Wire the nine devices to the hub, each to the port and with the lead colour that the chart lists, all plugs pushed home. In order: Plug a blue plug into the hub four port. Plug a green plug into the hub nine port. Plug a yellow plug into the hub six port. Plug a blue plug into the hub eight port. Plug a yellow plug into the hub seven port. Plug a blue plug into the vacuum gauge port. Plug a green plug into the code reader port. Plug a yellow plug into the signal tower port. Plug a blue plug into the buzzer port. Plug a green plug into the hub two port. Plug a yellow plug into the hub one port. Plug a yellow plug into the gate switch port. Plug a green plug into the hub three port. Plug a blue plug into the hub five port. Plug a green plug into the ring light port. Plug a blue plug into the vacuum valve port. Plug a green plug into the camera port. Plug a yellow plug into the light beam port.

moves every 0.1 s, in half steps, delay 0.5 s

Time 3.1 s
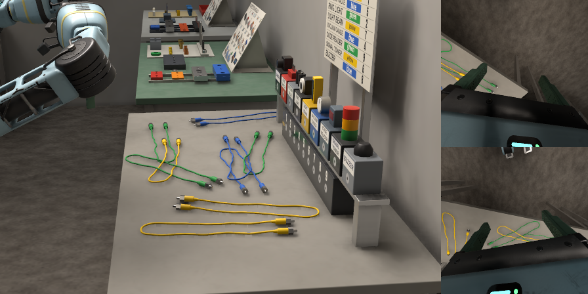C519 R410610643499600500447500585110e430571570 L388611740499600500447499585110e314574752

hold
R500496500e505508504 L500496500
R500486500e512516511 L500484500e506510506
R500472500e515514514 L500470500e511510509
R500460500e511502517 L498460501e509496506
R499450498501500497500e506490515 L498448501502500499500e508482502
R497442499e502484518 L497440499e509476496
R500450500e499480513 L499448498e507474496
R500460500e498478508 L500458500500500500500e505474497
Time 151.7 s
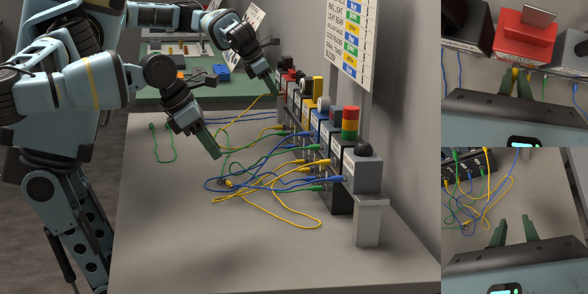C519 R498617568555583505510499401033e392580547 L543630736552585505510500401013e472577796

hold
L492490498500500500507
L479468497
L459452496
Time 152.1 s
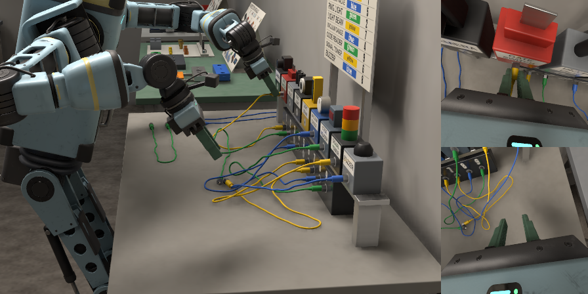C519 R498617568555583505510499401033e392580547 L543630736552585505510500401019e471577797

L441448494e489468519
L432464496502508499500
L432486496502524499500
L436506498501546502500
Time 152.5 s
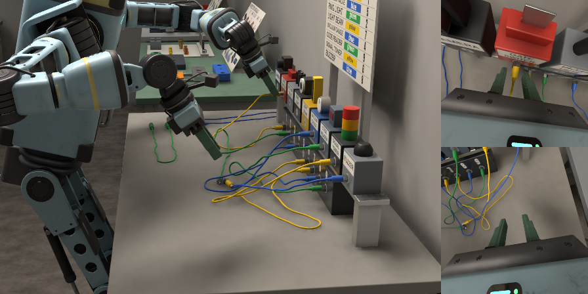C519 R498617568555583505510499401033e392580547 L542628736552585505510500401033e471577797

L438514501501570502500
L442516503500582500500e432502568
L446514503499584498500e434498559
L449514503499582498500e443490544
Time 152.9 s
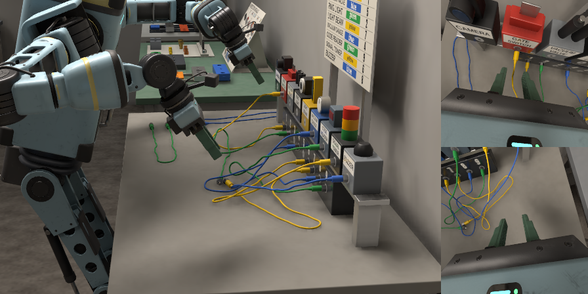C519 R498617568555583505510500401033e392580547 L529619734553585503505500400033e468572802

L451514502500578500500e453490534
L453512503499576498500e464496525
L455516504498576501500
L455512504500576500500
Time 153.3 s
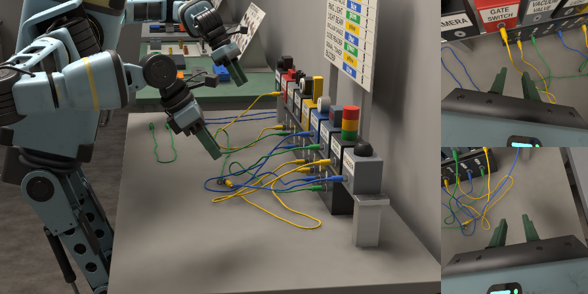C519 R498617568555583505510500401033e392580547 L515622735547585477455501411033e457572815

L452514504499578498500
L450516505499582498500
L448516506500584500500
L447514504500586500500
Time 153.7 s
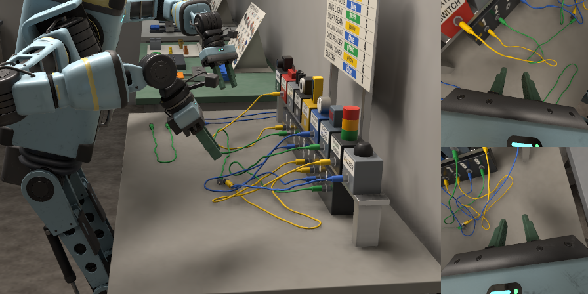C519 R498617568555583505510499401033e392580547 L505625735527585454413501450033e446571823

L447516504500588500500e532508476
L447516507500588500500e537504473
L447516507500586500500e539506469
L447518507501586502500e541510468
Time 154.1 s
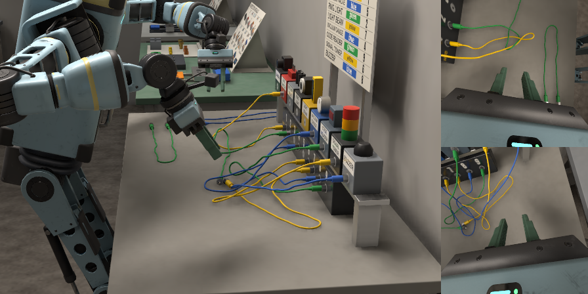C519 R498617568555583505510499401033e392580547 L494628736496584447400501508033e445574824

L447514507500586500500e540508463
L447516507500586500500e542498462
L447516507500586500500e541494460
L450516508501586502500e539502457
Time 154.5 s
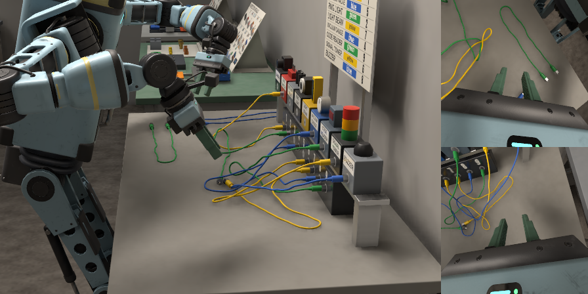C519 R498617568555583505510499401033e392580546 L482631738464584460426500567033e451576819

L450516508503586501500e536506456
L450516508502584499500e533506456
L448516506500586500500e538488453
L448516506500586500500e542474445
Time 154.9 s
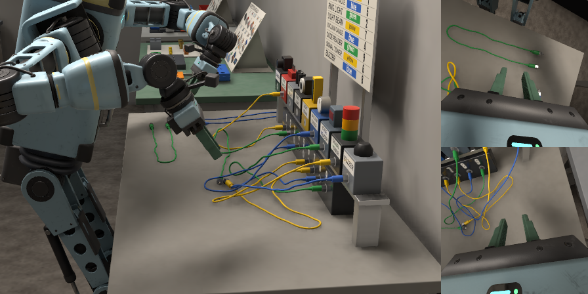C519 R498617568555583505510499401033e392580546 L470634739446584490482501598033e459577811

L450520508503584501500e542472438
L450524508503584501500e539482430
L456540510500576500500e532490430
L461560514500562500500e524518443
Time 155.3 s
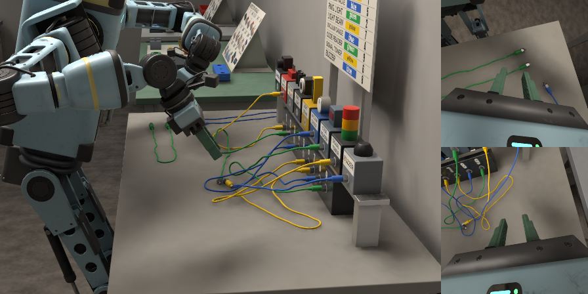C519 R498617568555583505510499401033e392580546 L459638741451584525546500589033e467578802

L476562514500538500500e511534466
L489552512
L497532507
L499514503
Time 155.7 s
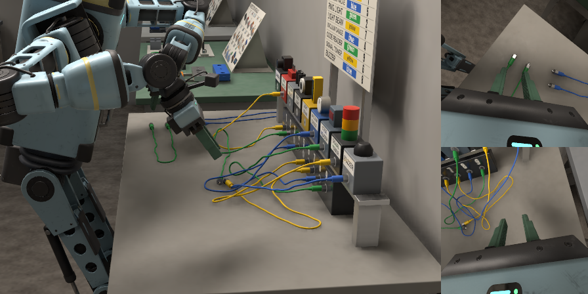C519 R498617568555583505510499401033e392580547 L448643743476583551590500543033e476573788

hold
hold
L497508514500502500500
L495518528500504500500
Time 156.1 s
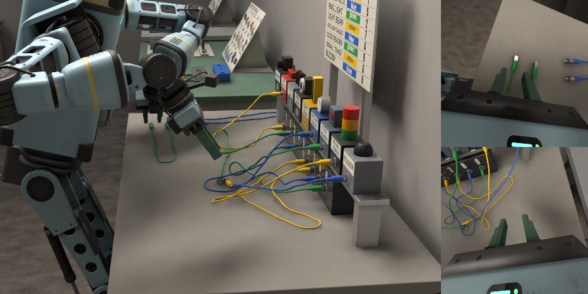C519 R498617568555583505510499401033e392580546 L444655746489583555598500520033e479578780

L495526525498504501500
L498530516
L499520506
hold
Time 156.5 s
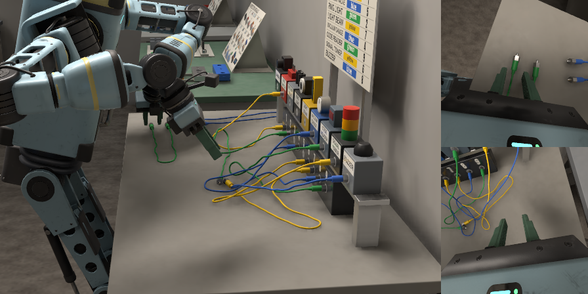C519 R498617568555583505510499401033e392580546 L444656746489583555598500520033e479579780

hold
L500502500500500500467
hold
hold
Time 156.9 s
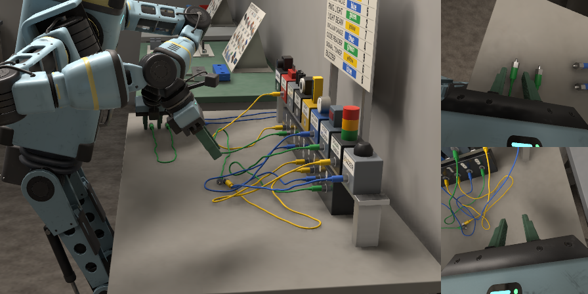C519 R498617568555583505510499401033e392580546 L443661751489583555598501518032e477582784

hold
hold
hold
hold
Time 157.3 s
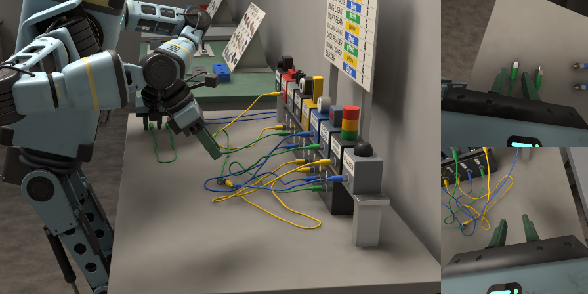C519 R498617568555583505510499401033e392580546 L443661751490583555598500518025e477582784

hold
L500476500
L500446500
L505412497500492500500
L513394491500478500500
L526402478500454500500
L537426465501432502500
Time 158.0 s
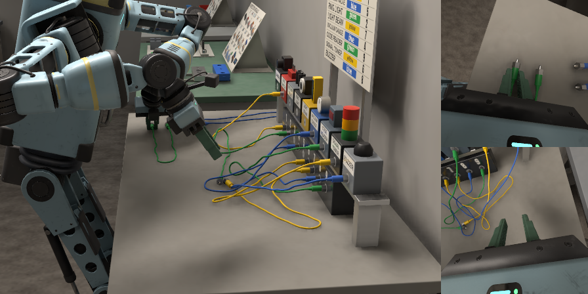C519 R498617568555583505510499401033e392580546 L443661751490583555598500518013e477582784

L544456458501420502500e487472523
L548480453500416500500e489488519
L550492452498414501500e487500521
L548494453498414501500e487506523
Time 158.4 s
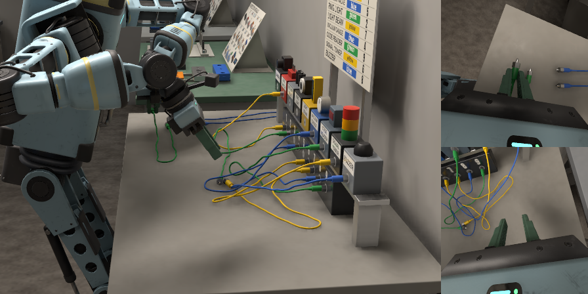C519 R498617568555583505510499401033e392580546 L444644750486583553597500526013e477570788

L548494453500416500500e487506523
L548494453500416500500e487506523
L551494454499414498500e484504526
L549496455499416498500e484504526
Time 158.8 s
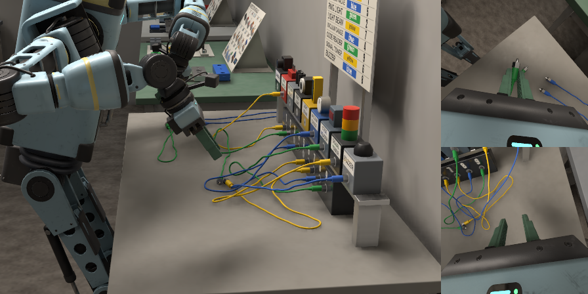C519 R498617568555583505510499401033e392580546 L453633741459583538568500574013e474563793

L549494455499416498500e481500525
L550494456500416500500e481498525
L550494464500416500500e477494530
L548496475500416500500e473492535
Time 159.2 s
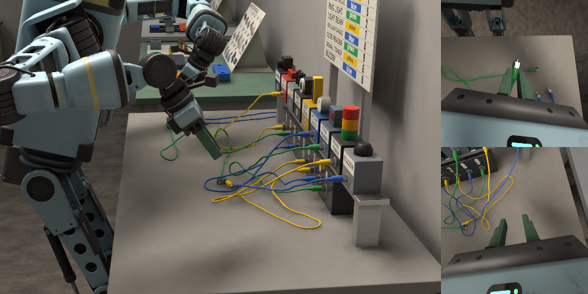C519 R498617568555583505510499401033e392580546 L464632731445583505509500600013e471564798

L546494486499416498500e469486536
L544494494499416498500e468480534
L544494504500416500500e466476532
L544496511500418500500e471470525
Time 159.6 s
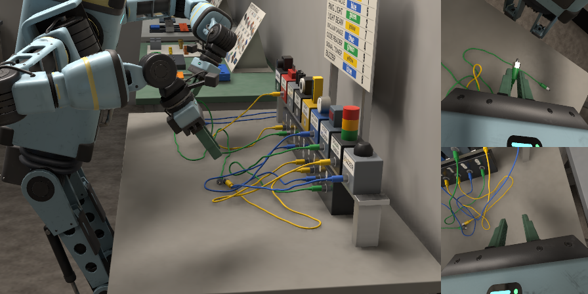C519 R498616568555583505510499401033e392580546 L475631721453584472447500585013e467564803

L538496513500428500500e479456512
L532496512500436500500e488456503
L531496513501440502500
L531498513501442502500e497500502
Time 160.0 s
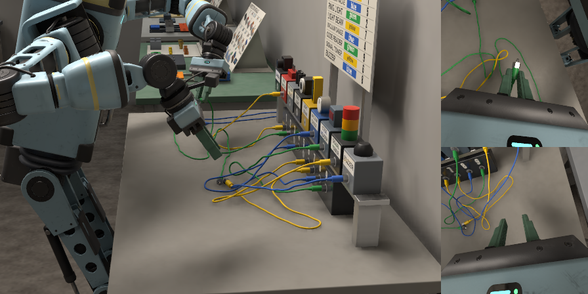C519 R498617568555583505510499401033e392580547 L486630717480584449407500536013e461562810

L532494515500442500500e493530512
L533496516500438500500e498552511
L540496519500428500500e507558503
L545494520500418500500
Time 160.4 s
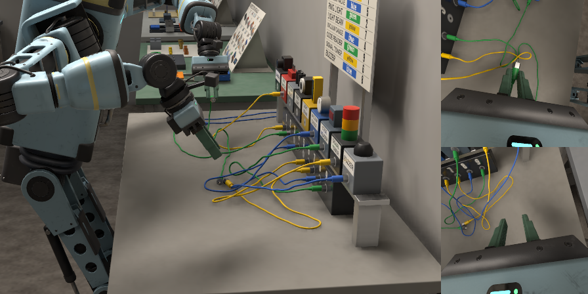C519 R498617568555583505510499401033e392580547 L494629720511584446402501482013e457553813

L545494520498414501500
L542496520498414501500
L540496519500422500500e546502450
L535496515501432502500e542496452
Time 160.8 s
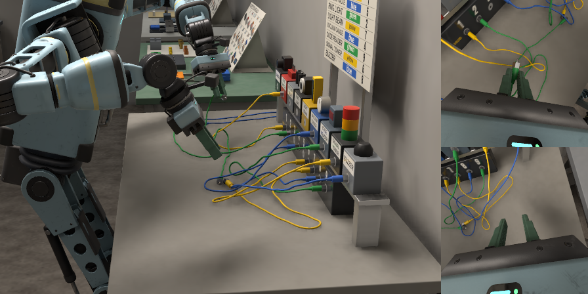C519 R498617568555583505510499401033e392580546 L501628723532584456419500441013e456558815

L525498512501448502500e532498461
L516500509500466500500
L508500504500484500500
hold
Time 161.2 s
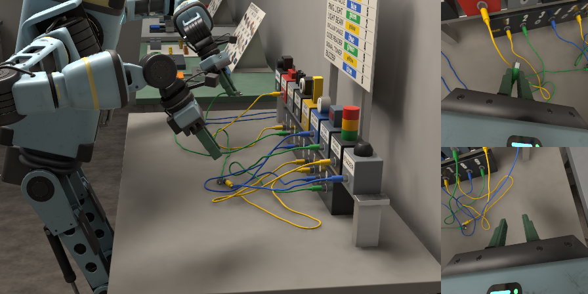C519 R498617568555583505510499401033e392580546 L510627727551584483469499405013e462565810

hold
hold
hold
B499496500
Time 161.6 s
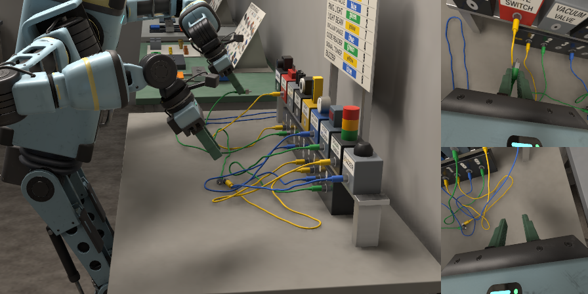C519 R498617568555583505510499401033e392580546 L516626730554584504508500400013e469565801

B498490500
B498484500
B497478500
B496473500
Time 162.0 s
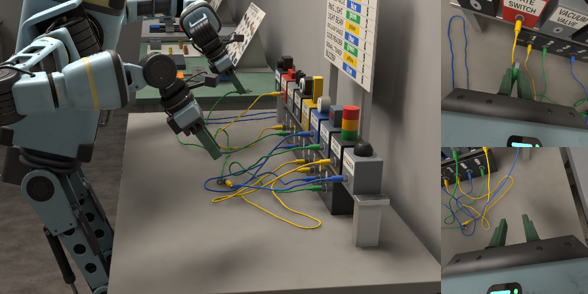C519 R498617568555583505510499401033e392580547 L516626730554584505510500401013e469565801

B495470500
B494467500
B494466500
B495465500
